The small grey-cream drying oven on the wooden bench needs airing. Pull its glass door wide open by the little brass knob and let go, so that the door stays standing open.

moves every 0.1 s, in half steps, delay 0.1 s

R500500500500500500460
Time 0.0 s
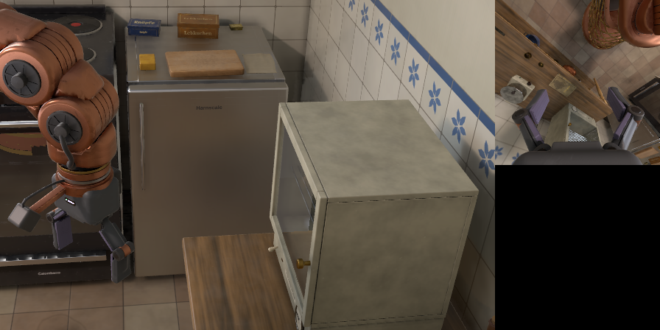C532 R458656439500600500419500559096e402597452

R506506507502502499460
R513514517506506498460
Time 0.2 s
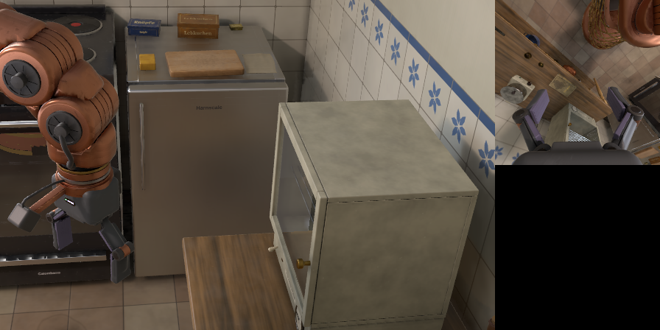C532 R458656440500600500420500560091e402597452

R525524533511512495460
R535536546515518494465
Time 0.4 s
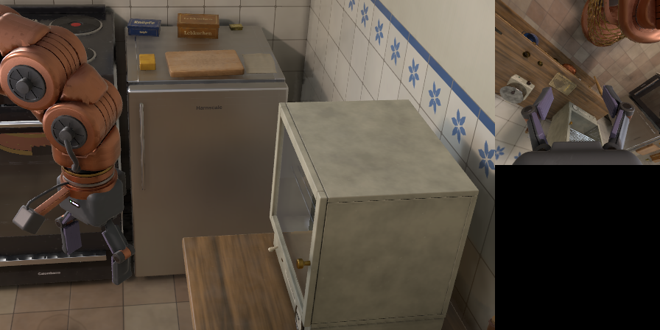C532 R460658442501600503421499562079e402597452

R545546558519522493500
R555552568522526490500
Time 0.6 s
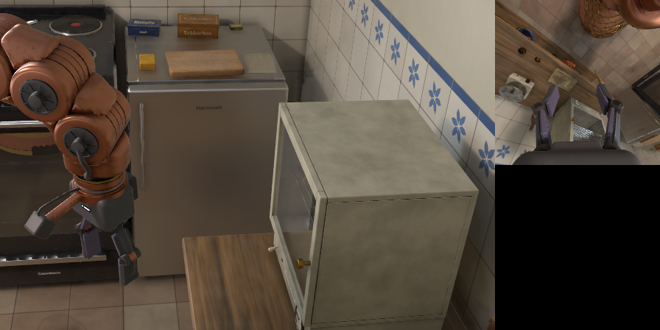C532 R465663449504599510427496569056e405599451

R557556574526528489500
R558558576526528489500
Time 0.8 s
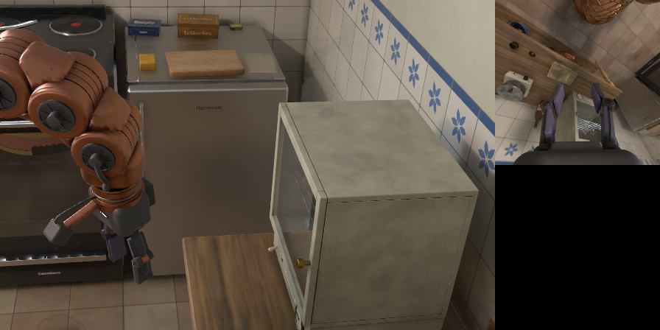C532 R471669457509598518434492575048e408602451

R559556575526528487500
R560558577526530487500e520526513
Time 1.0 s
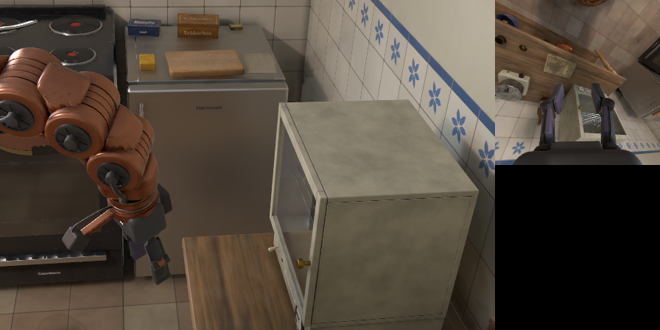C532 R477675464514596525442487580048e410604452

R559558575526530487500e523528515
R559558573526530487500e523530510
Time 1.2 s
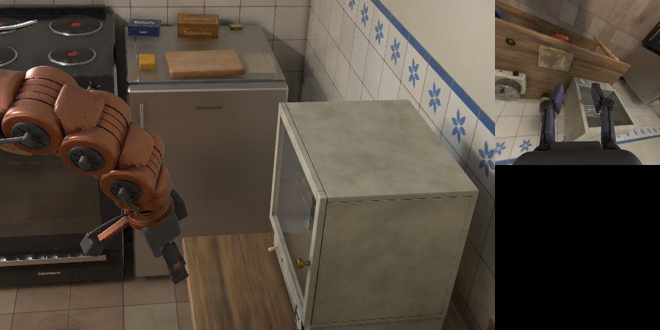C532 R482680471520593530448484584048e412606453

R559556573526528487500e525532510
R559556573526528487500
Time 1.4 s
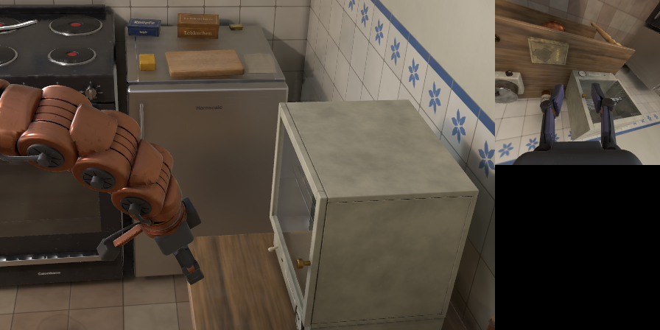C532 R490688480528588538458476587048e417611455

R559556573526530487500
R559556573526530487500
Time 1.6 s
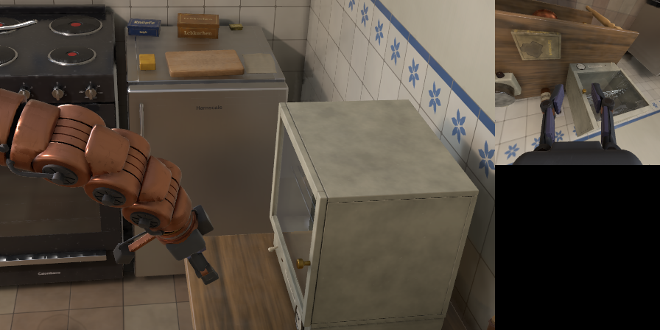C532 R495692486533585541464471589048e419612456

R558556576526530487500
R559554575526528487500
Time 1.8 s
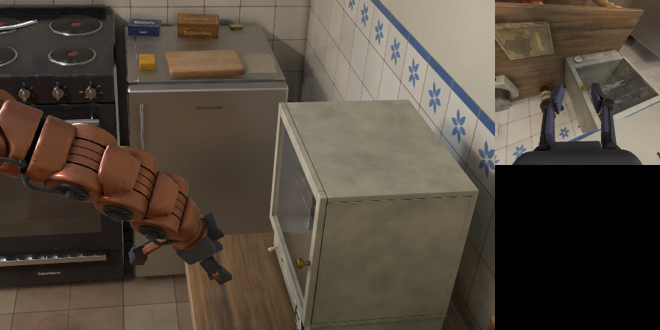C532 R503699496543578545474463589048e425619457

R554554569524526489500
R548546557520524490500
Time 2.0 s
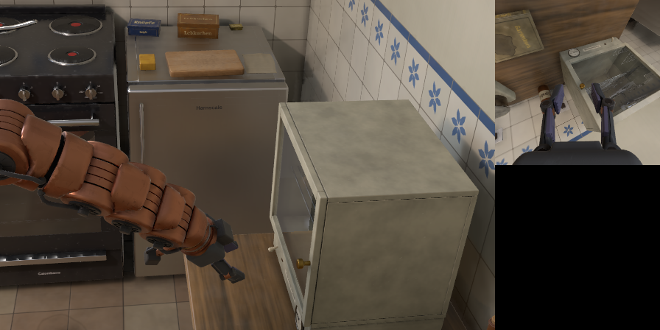C532 R507704502548574547479457588048e428622458

R535532545516520491500
R525524531511514493500
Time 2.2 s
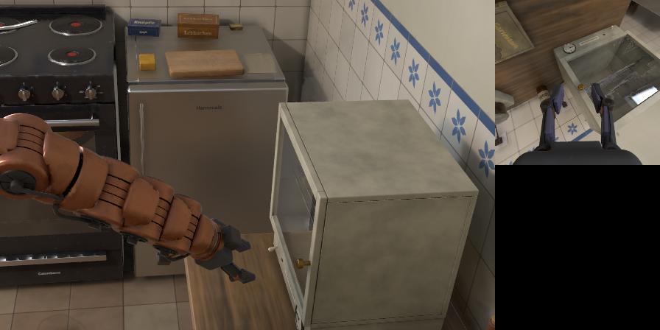C532 R513709508555569548486451586048e434629458

R513516517507508494500
R505508509503504497500
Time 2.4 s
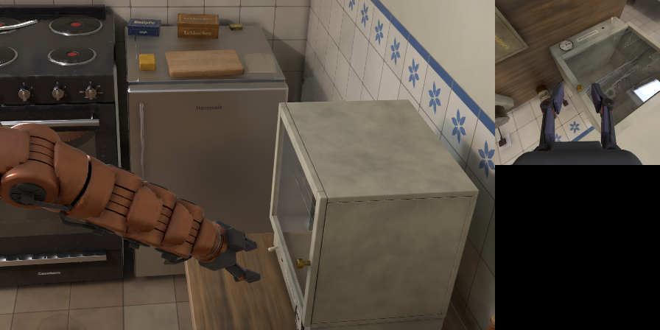C532 R514711510557566548488449585048e436632458

hold
hold
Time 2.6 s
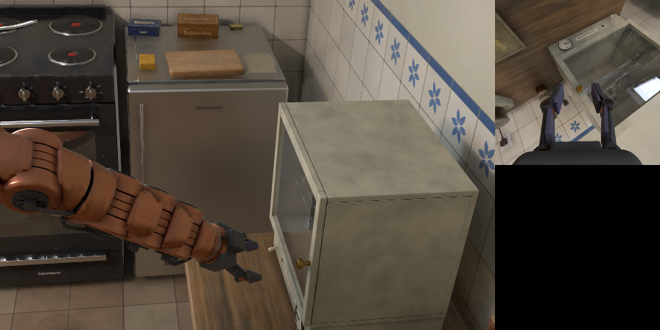C532 R514711511558566548488448585048e436633457

R502500501
R519506507
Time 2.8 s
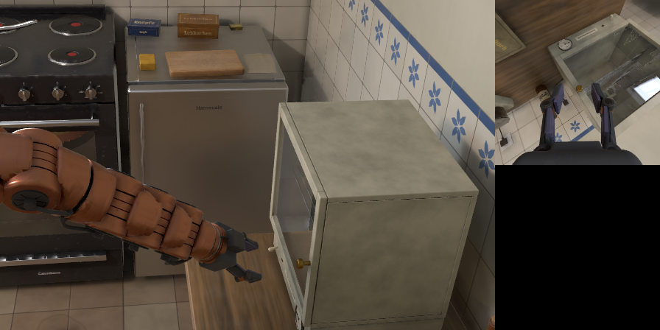C532 R515711511558566548488448585048e436633458

R537512515
R558520522
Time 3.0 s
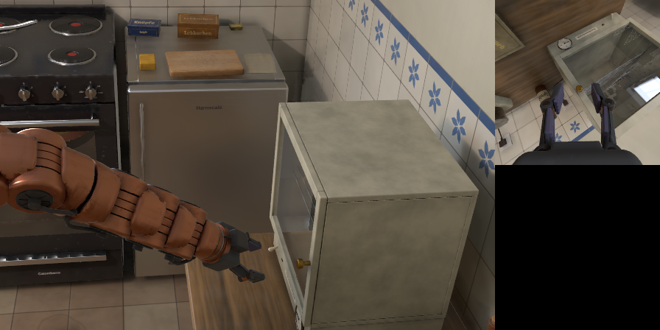C532 R517712512558566548488448585048e438633458

R571520526499498498500
R573524526
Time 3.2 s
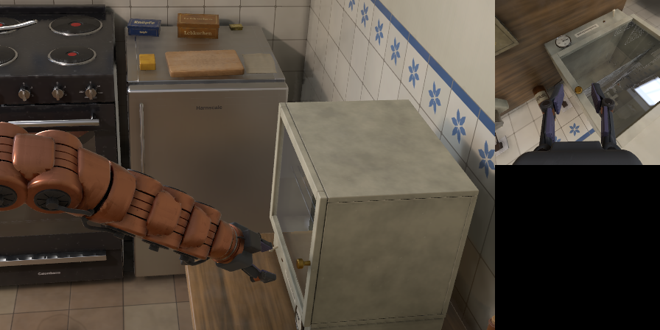C532 R525715515557566548488449585048e446637464

R566520524
R550518518
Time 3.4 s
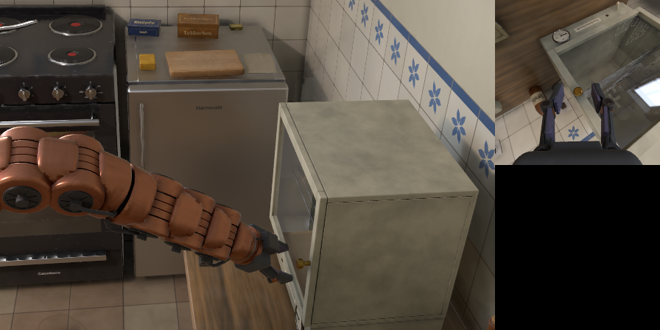C532 R531717517557566548487449585048e449639466

R538508511
R522504504
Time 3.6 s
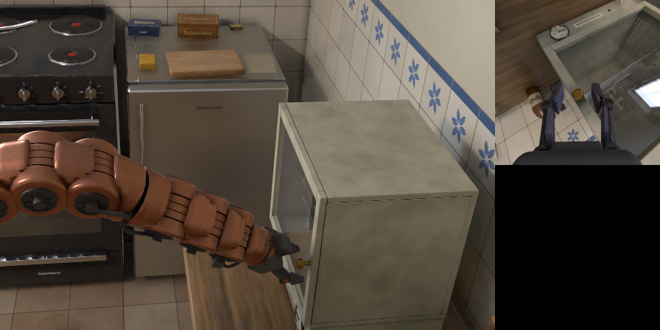C532 R536719519557566548487449585048e454643470

R514504505
hold
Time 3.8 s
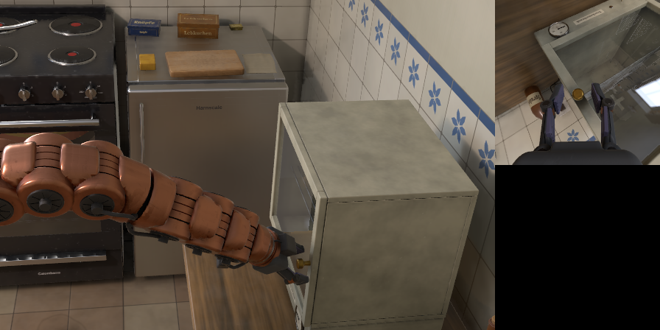C532 R538720520557566548487449585048e455644470

hold
hold
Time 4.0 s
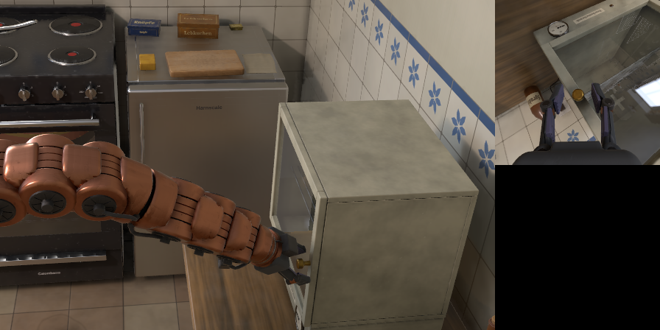C532 R538720520557566548487449585048e456644471

hold
R500500500500500500460
R500500500500500500460
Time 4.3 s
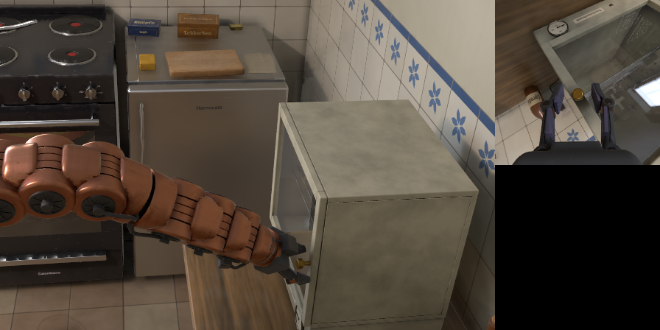C532 R538719520558566548487449585048e456644470

R500500500500500500460
R500498500500500500460
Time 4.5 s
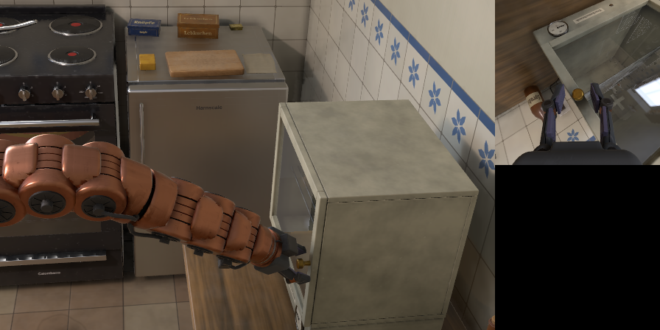C532 R538720520558566548487449585042e456644470

R500498500500500500462
hold
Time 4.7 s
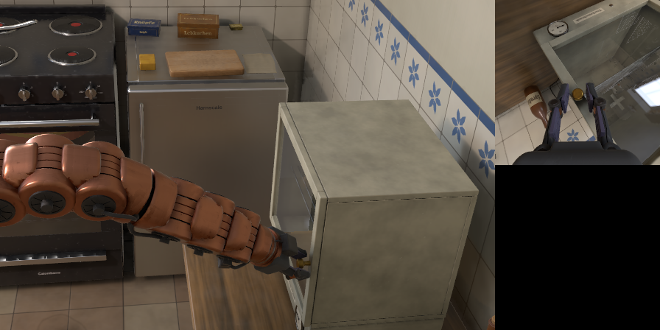C532 R538719520558566548487449585021e455644471

hold
hold
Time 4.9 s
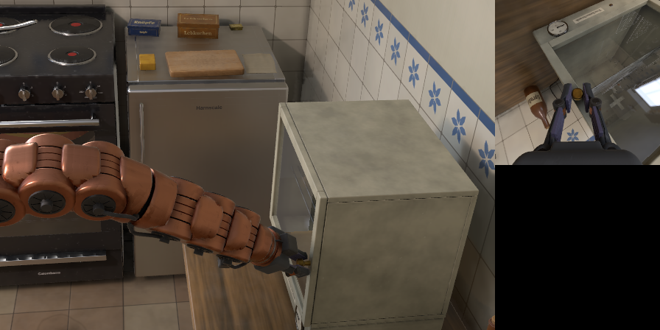C532 R538719520558566548487449585019e455644471

hold
hold
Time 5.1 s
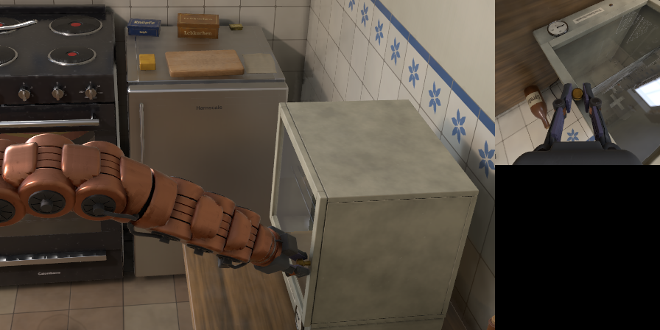C532 R538719520558566548487449585019e455644471

hold
R493502498500502500500
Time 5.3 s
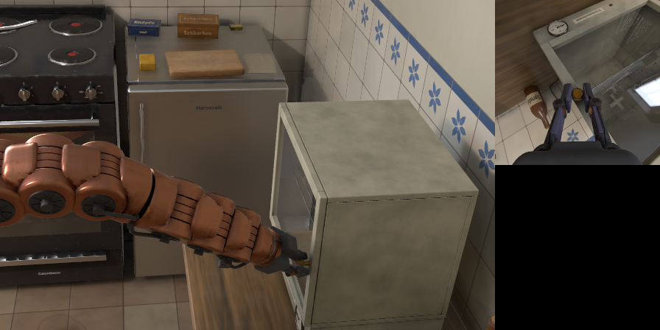C532 R538719520558566548487449585019e456644471

R483502498500504500500
R470502498500508500500
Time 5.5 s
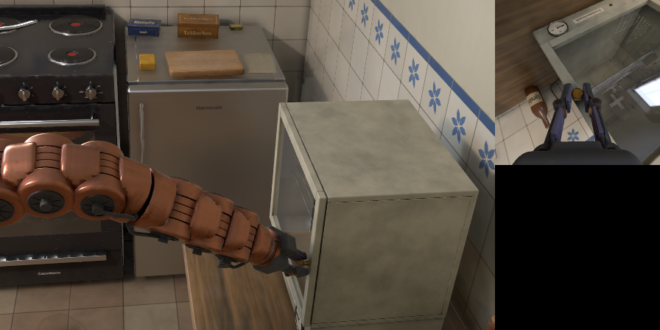C532 R537719520559566547489449585019e454643470

R462502498501510502500
R454500498501512502500
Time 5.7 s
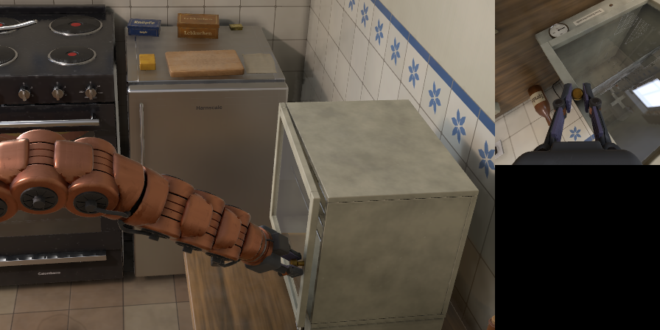C532 R534719520560566545492449585019e453643471

R448500499502514501500
R432500502502518501500
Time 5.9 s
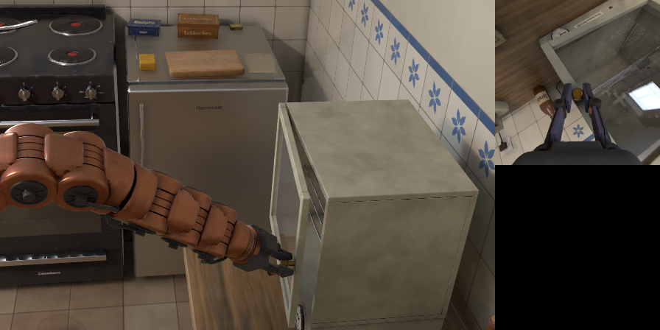C532 R527719519563566541498449586019e446639472

R427500505504520501500
R422500510505522503500
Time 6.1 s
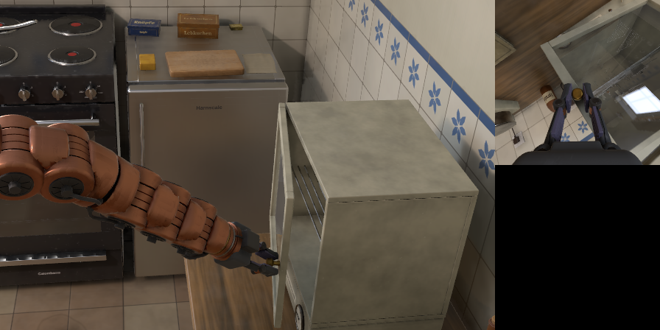C532 R521719520566566537503449586019e443638472

R421500515505522503500e448486514
R420500519507522502500e448488516
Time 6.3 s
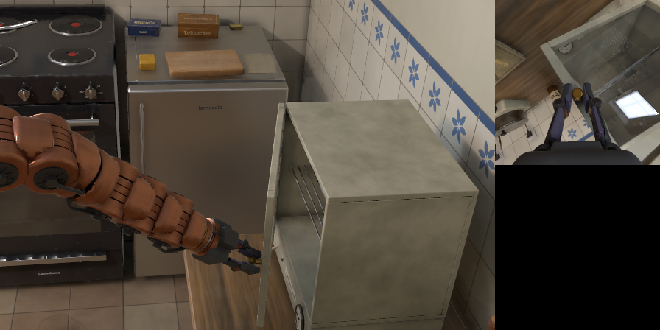C532 R513719521569566532511448585019e437636475

R417500524507522504500e450488524
R420500527507522504500e454490529
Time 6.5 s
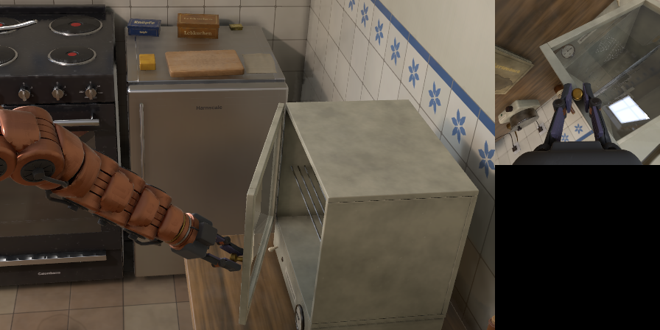C532 R502719523571565525520446582019e428634479

R421500531509522504500e456492528
R426500534509522502500e463498531
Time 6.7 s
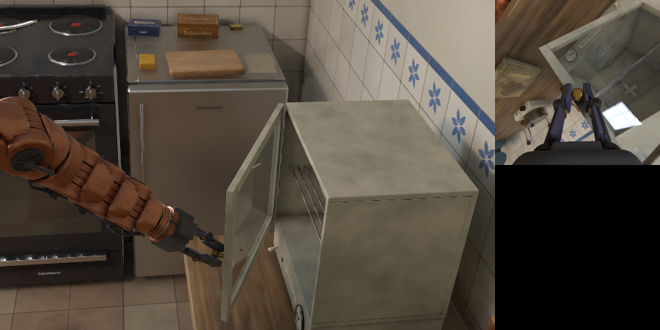C532 R496719526572566521526445580019e425633481

R427500536509522502500
R426500542509520504500
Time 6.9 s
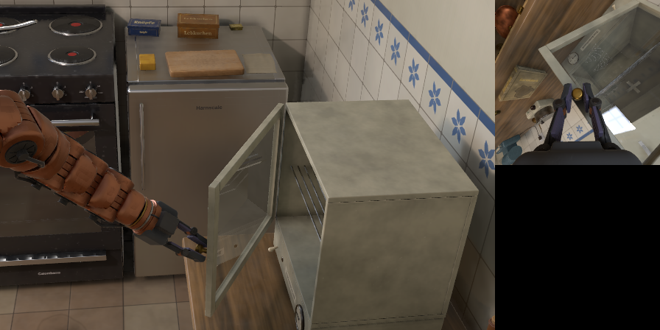C532 R488719529574566516534444576019e421632485

R429500546509520504500
R430500550509520504500
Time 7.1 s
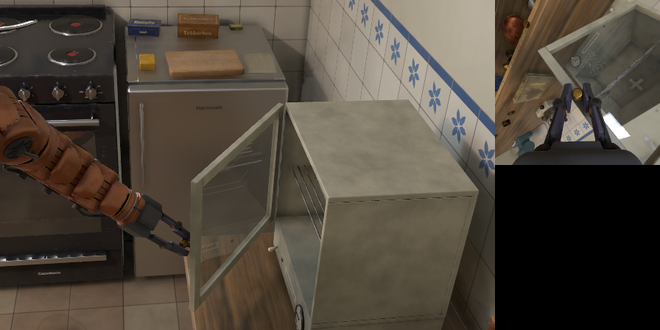C532 R480719534574566512540442571019e417633488

R433500553511518503500
R436500556511518501500
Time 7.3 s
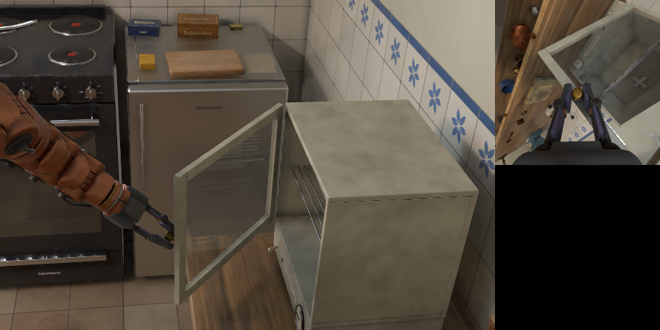C532 R471719540574567507548441565019e415634495

R437500560511518501500
R438502564511518501500
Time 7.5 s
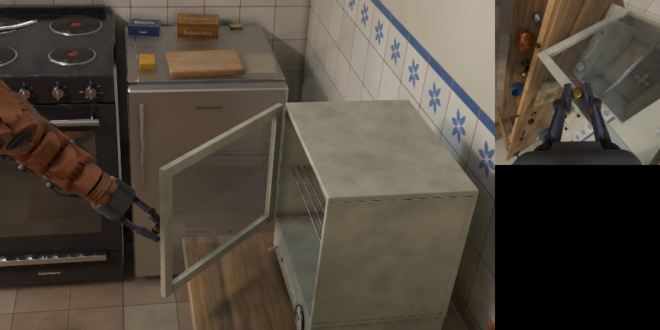C532 R466719544574567504552439560019e414635498

R441502567513518503500
R442502576513518503500
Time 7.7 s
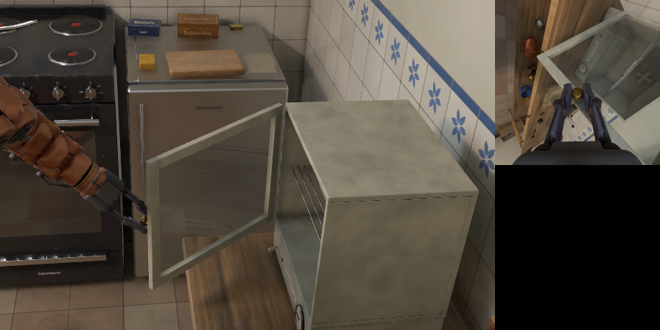C532 R458719553573568500558437552019e410637508

R445502579513518501500
R447502587515518500500
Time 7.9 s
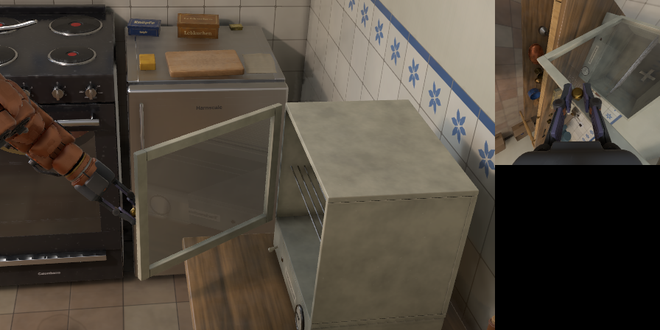C532 R453719559573569498561436547019e408637512

R450502592516518500500
R454502599518518499500
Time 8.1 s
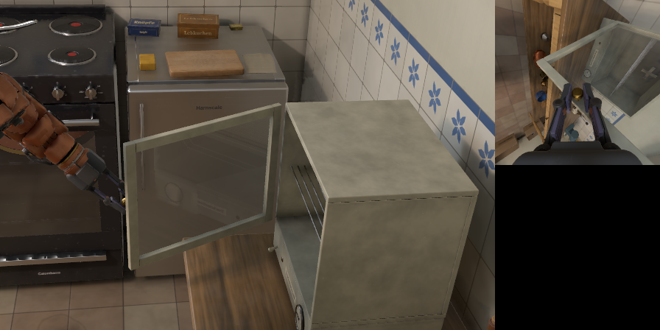C532 R447719570572569496566434536019e401640525

R459502604518516497500
R466500604518516497500
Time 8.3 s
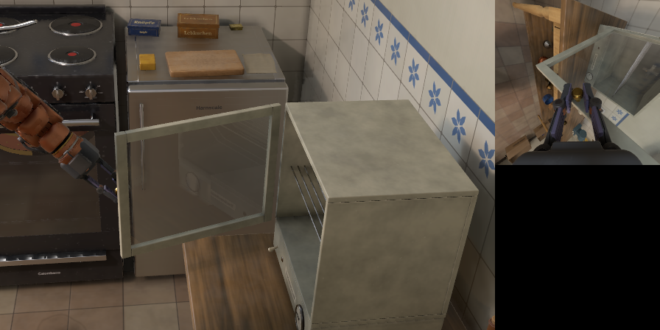C532 R443719578572569495567432530019e398641530

R472502605520514497500
R480502603519512495500
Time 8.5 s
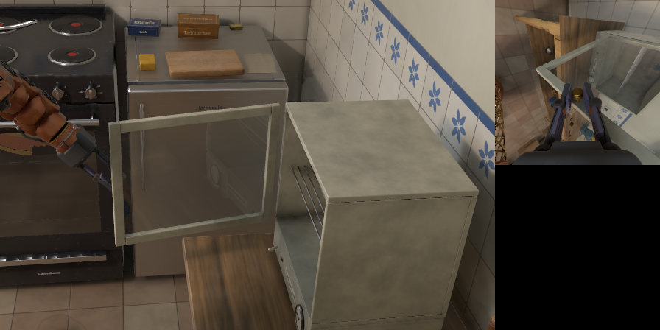C532 R440719589572569495569430521019e391643540

R487502599519512493500
R492502595517510493500
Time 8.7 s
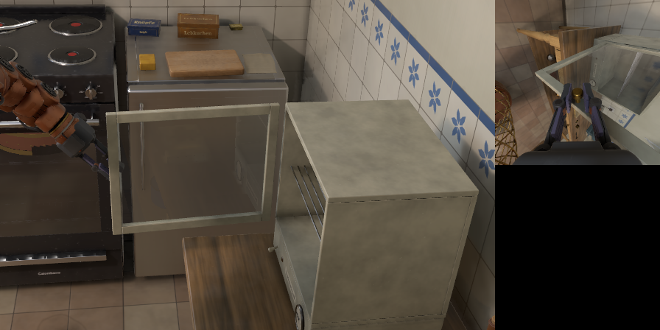C532 R437719599573569495568428513019e384647548

R497502588517508493500
R502502578517506493500
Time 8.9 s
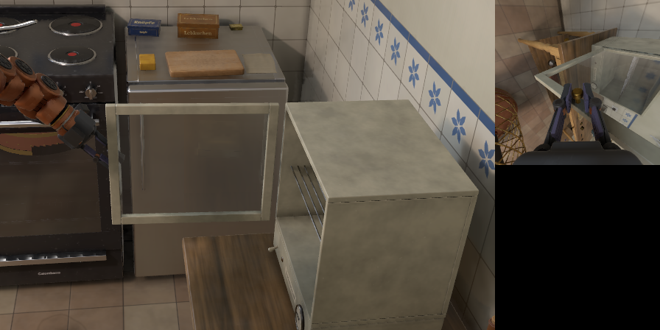C532 R437719611574567496567426504019e375655560

R505502571514506492500e465550555
R508502560512504493500e475546546
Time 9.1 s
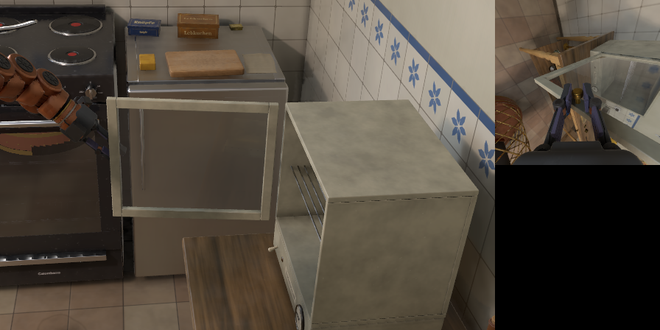C532 R437719618575566497566425498019e371661566

R509502547509502494500
R507502533507500494500
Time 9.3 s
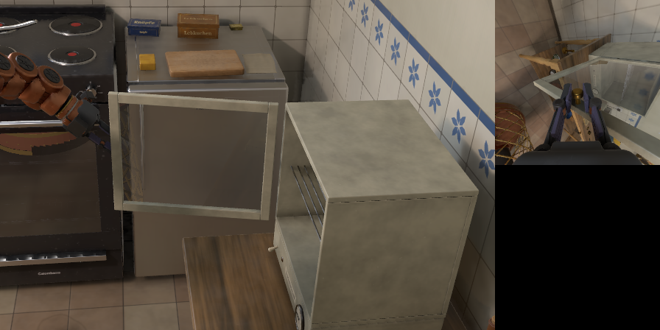C532 R437719623576565498565424496019e369663569

R505502526505500495500
hold
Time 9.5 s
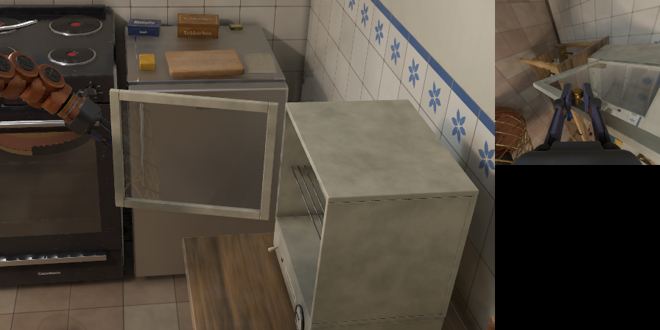C532 R438719626577564499563423493019e367668573

hold
hold
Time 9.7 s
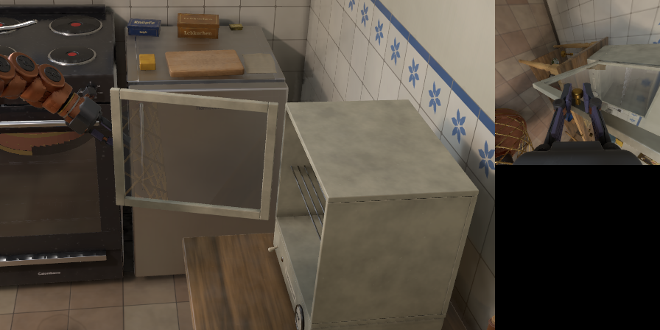C532 R438719627577563499563423493019e367668573

hold
R501502502500498500540
R501500504500498500540
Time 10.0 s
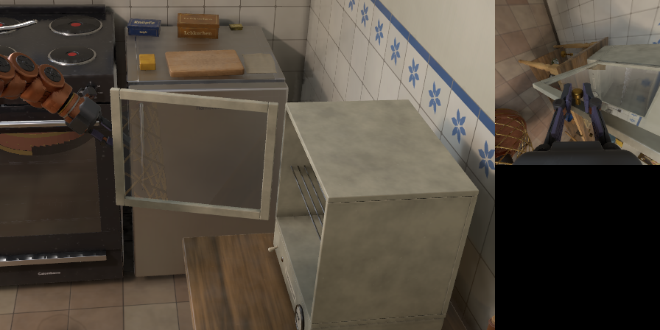C532 R438719627577563499563423493019e367668573

R502500506502498499540
R500498508502498499540
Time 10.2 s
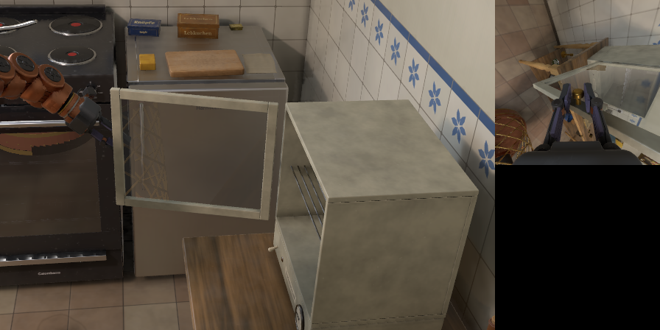C532 R438719627577563500563423493029e367668573

R496494516502496499540
R488490526504494499540
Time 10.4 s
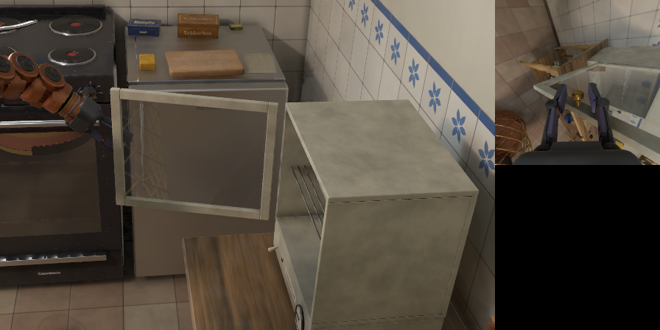C532 R437719628577563501563423493042e367668573

R478486535506490498540
R467482540508488500540
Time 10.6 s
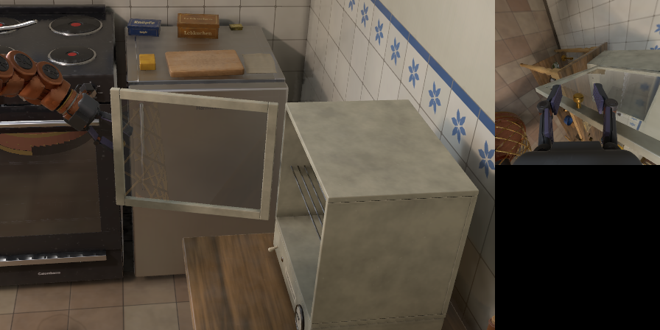C532 R436717631578563504563423494059e366669574

R453480542506486500534
R440480539506484498500
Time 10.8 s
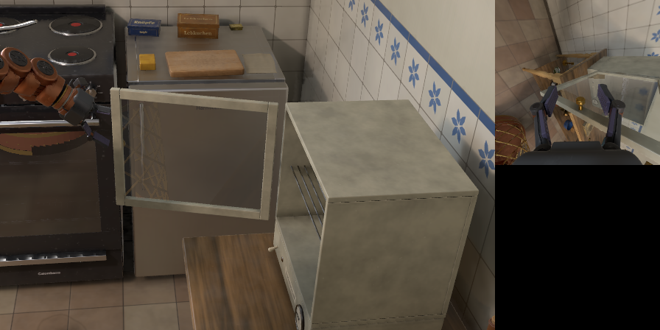C532 R432715636577563509563423494073e365668574

R433480535506484498500
R431480529504484501500
